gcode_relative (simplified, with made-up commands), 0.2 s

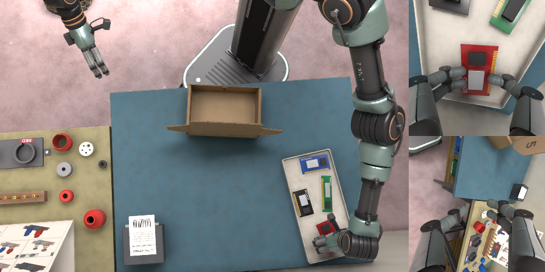R 471 -194 1033, 26 55 -79, 33 72 61, 36, tips 0 -27 146, 12 26 146, -12 25 146. L 392 654 868, 2 0 -100, -90 43 -2, 34, tips 0 26 129, 12 -25 131, -12 -25 130. Base. Camera 555 279 2161, -11 -10 -99, -65 76 0

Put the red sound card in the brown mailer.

T1 G91 G1 X0.0 Y0.0 Z0.0 A0.0 B0.0 C0.0 S35.9
T2 G91 G1 X0.0 Y0.0 Z0.0 A0.0 B0.0 C0.0 S25.4
T2 M100 (thumb) 0.0 -4.1 -0.3
T2 M100 (index) 0.0 4.5 0.4
T2 M100 (middle) 0.0 4.7 0.0
